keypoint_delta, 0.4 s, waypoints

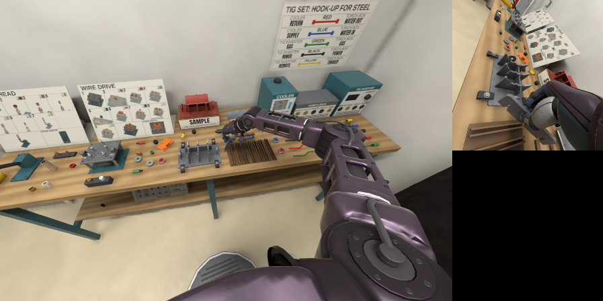R 13 514 484, 5 99 9, -88 0 47, 0, tips 12 34 103, 19 46 105, 5 46 105, -8 35 47, -18 35 43. Base. Head -19 50. Camera 637, 0 77 64, 100 0 0

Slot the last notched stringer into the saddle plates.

R407500491501499495513498509t506537474i496477487m498479486r500500500l500500500
